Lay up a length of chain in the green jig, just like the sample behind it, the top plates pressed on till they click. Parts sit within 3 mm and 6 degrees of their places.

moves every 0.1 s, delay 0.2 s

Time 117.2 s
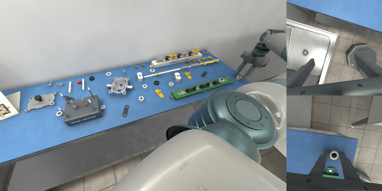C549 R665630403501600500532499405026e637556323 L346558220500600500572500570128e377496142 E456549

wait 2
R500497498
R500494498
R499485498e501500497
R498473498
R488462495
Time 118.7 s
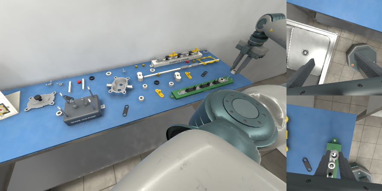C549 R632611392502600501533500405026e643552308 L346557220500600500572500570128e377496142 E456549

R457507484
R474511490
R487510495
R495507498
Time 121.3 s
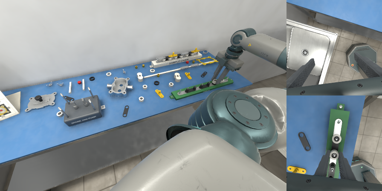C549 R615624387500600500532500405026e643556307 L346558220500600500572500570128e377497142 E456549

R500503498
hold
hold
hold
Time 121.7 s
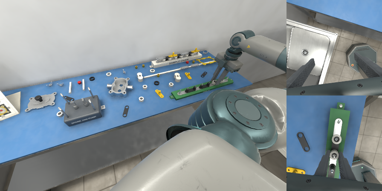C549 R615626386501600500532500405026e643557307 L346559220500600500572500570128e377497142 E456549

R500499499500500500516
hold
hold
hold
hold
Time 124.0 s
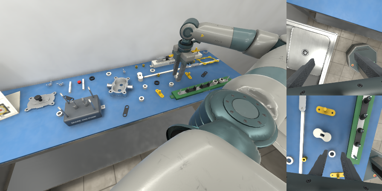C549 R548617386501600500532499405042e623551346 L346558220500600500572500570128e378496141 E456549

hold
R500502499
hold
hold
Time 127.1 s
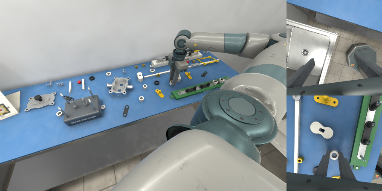C549 R549621386500600500533500405026e623550345 L346558220500600500572500570128e378496141 E456549

R578479493
R586489493
R587495493
R583498493
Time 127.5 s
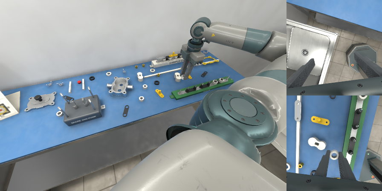C549 R569612385500600500533500405026e635549327 L346558220500600500572500570128e378496141 E456549

R575499493
R557503494
R539508496
R521510498
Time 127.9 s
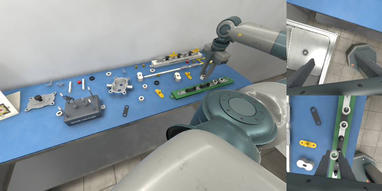C549 R598612383500600500532500405026e642547311 L346558220500600500572500570128e377496142 E456549

R510509499
Re500529498
hold
hold
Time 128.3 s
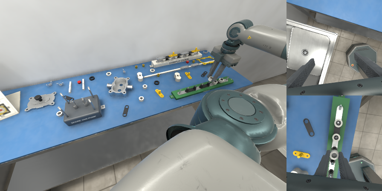C549 R603615382501600499533499405026e643549308 L346558220500600500572500570128e377496142 E456549

hold
hold
hold
R500500499
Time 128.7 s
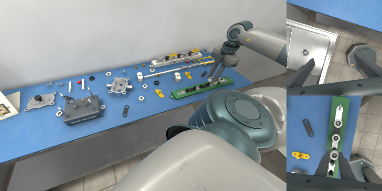C549 R603615382501600500533500405026e643554308 L346558220500600500572500570128e377496142 E456549

R500502499
R500504499
R501505499
R501506499
R501506499
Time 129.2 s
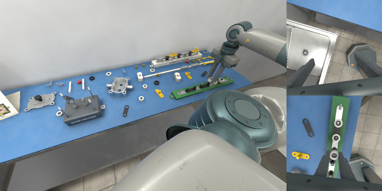C549 R603616382501600500532499405026e643555308 L346558220500600500572500570128e377496142 E456549

R500506499
R500505498
R500506498
R500506498
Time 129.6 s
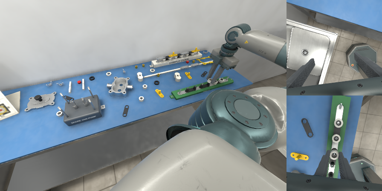C549 R603619382501600500532499405026e643555308 L346558220500600500572500570128e377496142 E456549

R500506499
R500505499
R501505499
R500499499
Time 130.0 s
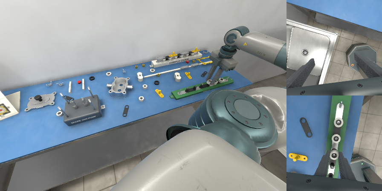C549 R603621382501600500532499405026e643555308 L346558220500600500572500570128e377496142 E456549

R501499499
hold
hold
hold
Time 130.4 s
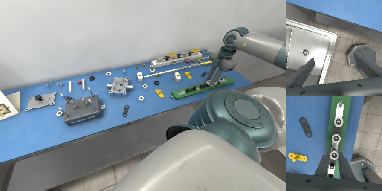C549 R603621382501600500533499405026e643554308 L346558220500600500572500570128e377496142 E456549

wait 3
R501498499
R501500499
R501502499
R500505499
R500506499
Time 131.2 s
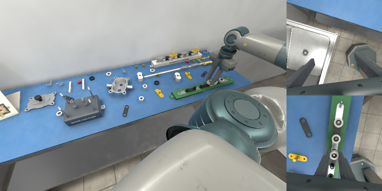C549 R603621382501600500532499405026e643554308 L346558220500600500572500570128e377496142 E456549

R500506499
R501506499
R501505499
R501504499
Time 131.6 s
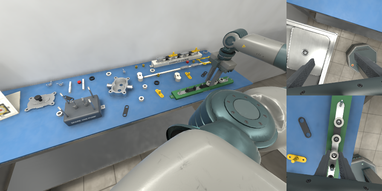C549 R603623382501600500533499405026e643554308 L346558220500600500572500570128e377496142 E456549

hold
hold
hold
R500499499501500500516
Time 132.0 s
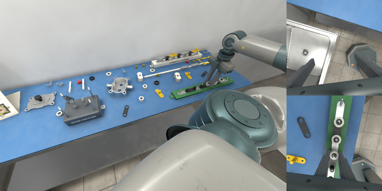C549 R603625382501600500532499405026e643554308 L346558220500600500572500570128e377496142 E456549

hold
hold
hold
hold
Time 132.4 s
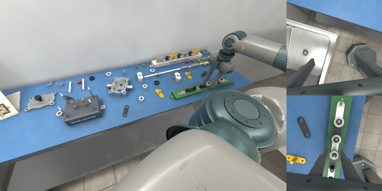C549 R603625382501600500532500405042e643555307 L346558220500600500572500570128e377496142 E456549

R500496499
R500492499
R499481499e500500501
R495470499e499498504
R478467498e496498513
R457471498
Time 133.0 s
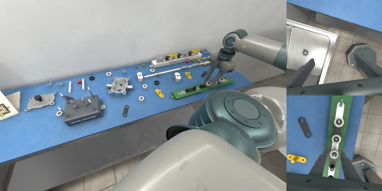C549 R603619382501600501532500405042e643553308 L346557220500600500572500570128e377496142 E456549

R437483498
R423492498
R417498498
R414499498499500501500
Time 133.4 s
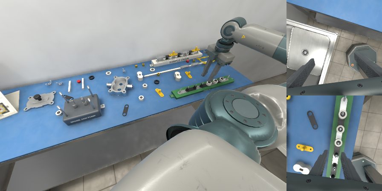C549 R588611382501600501532500405042e639551318 L346556220500600500572500570128e378495142 E456549

R414499498
R413499497
R413500497
R413499498e445497565
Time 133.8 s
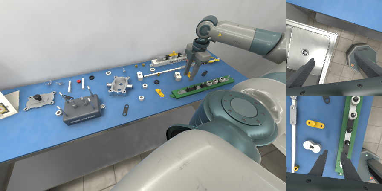C549 R556611382501600500532499405042e628549338 L346556220500600500572500570128e378496142 E456549

R414500498e439495562
R415500498e434494558 Le498497500
R421503498
R428504498
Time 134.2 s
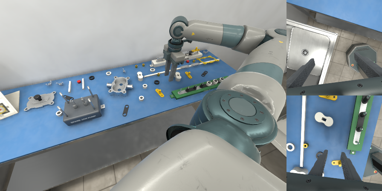C549 R531613381501600500532499405042e609550359 L346558220500600500571500570128e378496141 E456549

R444509498
R460514498
R478515498
R491512499
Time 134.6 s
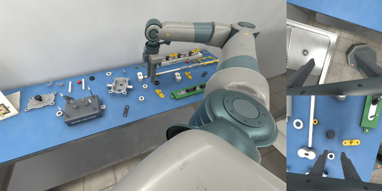C549 R507616381501600500532499405042e591550371 L347558220500600500572500570128e378497141 E456549

hold
hold
hold
hold
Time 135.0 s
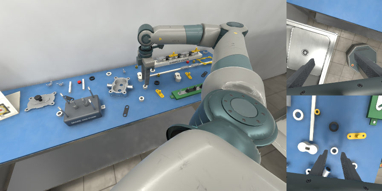C549 R504619381500600500532500405042e588551373 L346558220500600500572500570128e378497141 E456549

R501504499
R501508499
R501515499
R500519499
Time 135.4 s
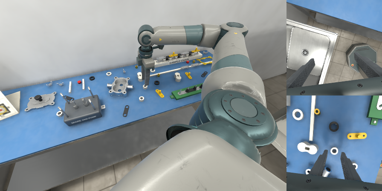C549 R504620381500600500532500405042e589551373 L346558220500600500572500570128e378497141 E456549

R500521499
R501520499
R501516500
R501511499
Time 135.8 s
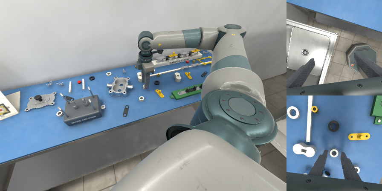C549 R504628381500600500532500405042e588553373 L346558220500600500572500570128e378497141 E456549

hold
hold
hold
hold
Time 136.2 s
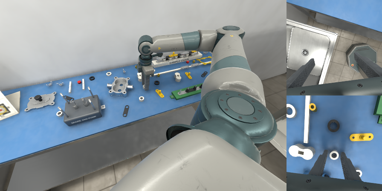C549 R504630381500600500532500405042e588554373 L346558220500600500572500570128e378497141 E456549

R501500500500500500460
R501499500500500500460
R501499500500500500460
hold
hold
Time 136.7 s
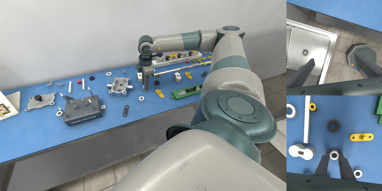C549 R504630381500600500533500405027e588554373 L346558220500600500572500570128e378497141 E456549

hold
R500498499
R500495499
R501487499
R502476499
R511466499
R526459498
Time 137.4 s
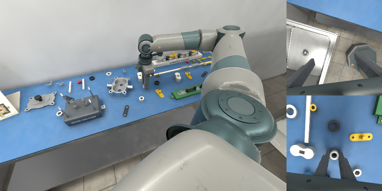C549 R504627381500600500532500405027e589553372 L346558220500600500572500570128e378497141 E456549

R545461498
R561469497
R572481496
R578490496
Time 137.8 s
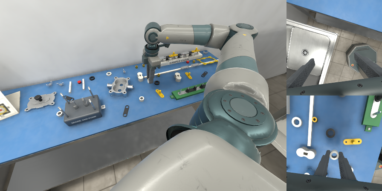C549 R516614380500600500533500405027e600550366 L347558220500600500572500570128e378497141 E456549

R580496496
R581498497
R581499497
R581499496
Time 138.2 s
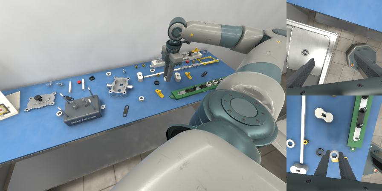C549 R542612380500600500533500405027e621550348 L346558220500600500572500570128e378497141 E456549

R580498496
R579498496
R575498497
R569499497
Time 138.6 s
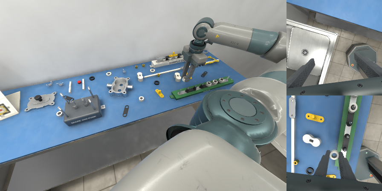C549 R572612379500600499533500405027e635549327 L346558220500600500572500570128e377496141 E456549

R556502497
R539507497
R523510498
R511509499
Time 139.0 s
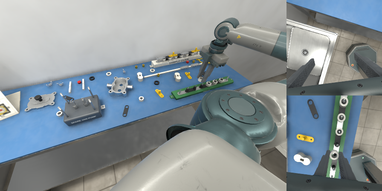C549 R589613378500600500533500405027e641547312 L346558220500600500572500570128e377496142 E456549

R504506499
hold
hold
hold
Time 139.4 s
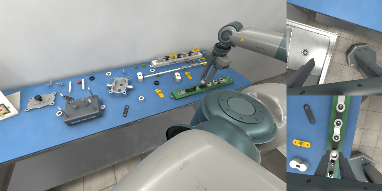C549 R591615378500600500533500405027e642547311 L346558220500600500572500570128e377496142 E456549

hold
Re500528500
hold
hold
hold
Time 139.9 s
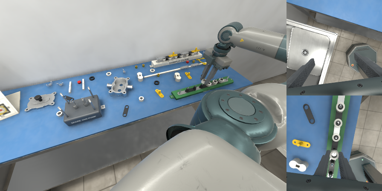C549 R591615378500600500532500405027e642552310 L346558220500600500572500570128e377496142 E456549

hold
hold
hold
R501501499
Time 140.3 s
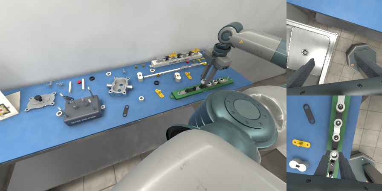C549 R591615378500600500532500405027e642554311 L346558220500600500572500570128e377496142 E456549

R501503499
R501505499
R500506499
R500506499
R500506499
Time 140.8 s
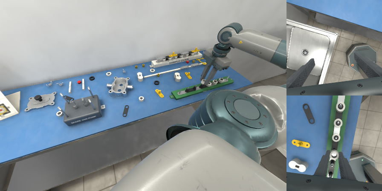C549 R591617378500600500532500405027e642554311 L346558220500600500572500570128e377496142 E456549

R501506500
R501506500
R501506499
R500506499
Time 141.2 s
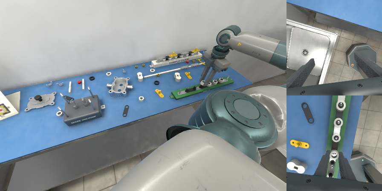C549 R591619378500600500532499405027e642554311 L346558220500600500572500570128e377496142 E456549

R500506499
R500506499
R500506499
R500506499
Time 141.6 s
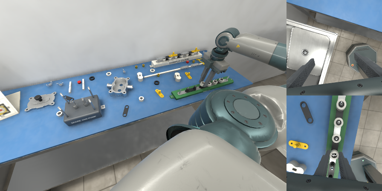C549 R591622378500600500533499405027e642554311 L346558220500600500572500570128e377496142 E456549

R501506499
R501505499
R501504499
R500503499
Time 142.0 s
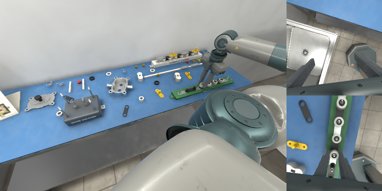C549 R591624378500600499533499405027e642554311 L346558220500600500572500570128e377496142 E456549

R500502499
hold
hold
hold
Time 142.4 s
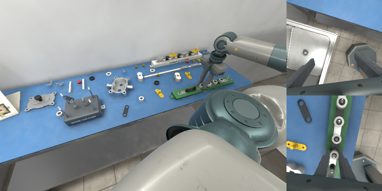C549 R591625378500600500532500405027e642554311 L346558220500600500572500570128e377496142 E456549

R500499499500500500515
hold
hold
hold
R501499499
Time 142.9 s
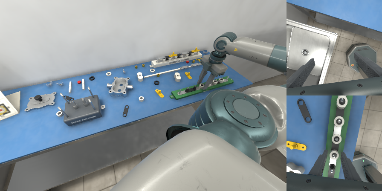C549 R591625378500600500532499405042e642554311 L346558220500600500572500570128e377496142 E456549

R501496499
R501491499
R499480499e500503500
R494470498e500502502
R478468494e496501511
R460473489e493498521
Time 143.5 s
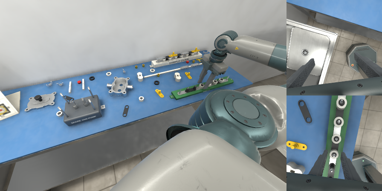C549 R590620378500600500532500405042e642555311 L346558220500600500572500570128e377496142 E456549

R440482486e487496534
R428492482e481496545 Le501502500
R421497481500500500500e475495553
R419500479e469496559
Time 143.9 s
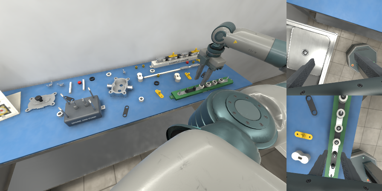C549 R577614375500600500532500405042e638554320 L346559220500600500572500570128e377497142 E456549

R418499479
R418499479
R418499479
R418499479
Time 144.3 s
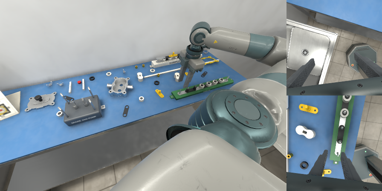C549 R550613368501600500532500405042e626551341 L346558220500600500572500570128e378496142 E456549

R419500479
R420500480
R426503481e423495552
R434506483e428495541
